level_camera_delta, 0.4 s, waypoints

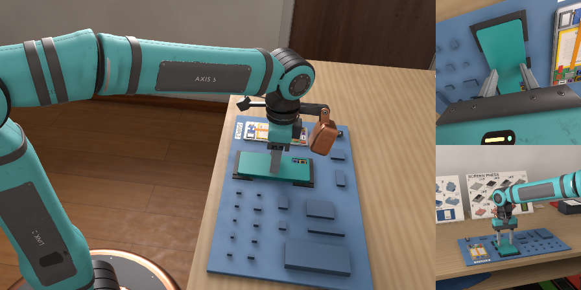R 144 628 709, 0 100 0, 15 0 99, 47. Camera 666, 1 64 77, 100 -2 0

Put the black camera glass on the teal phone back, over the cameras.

R523492518500500500485
